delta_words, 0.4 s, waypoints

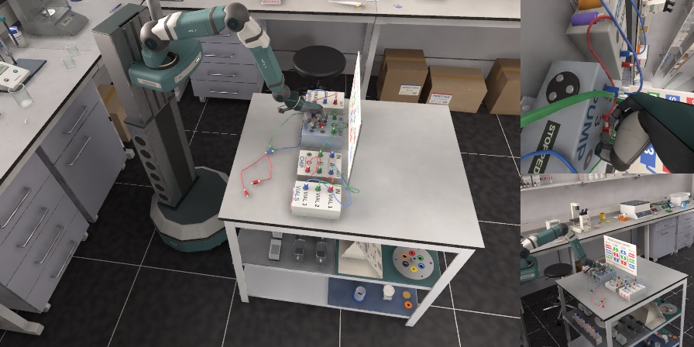R 219 1095 1188, 43 66 -62, 82 1 57, 2, tips 18 33 107, 18 57 108, 6 44 70. Base. Camera 1173, -4 76 65, 100 5 0

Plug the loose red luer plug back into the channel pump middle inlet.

R up 8 tipaway 1 cw 1 tipright 1 close 2t502516490i503483490m500500497 B500500500
